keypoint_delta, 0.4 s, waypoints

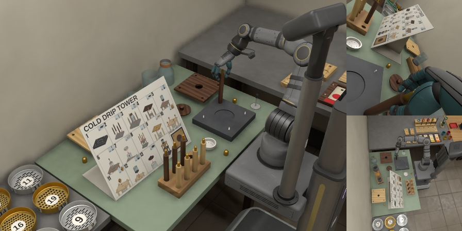R 202 1064 1565, 0 100 1, -95 0 -31, 26, tips 13 20 105, 20 59 106, 5 59 106. Base. Camera 1237, 0 63 77, 100 1 0

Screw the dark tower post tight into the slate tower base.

R499501501488500520516500478t500500500i500500500m500501500 B500500500
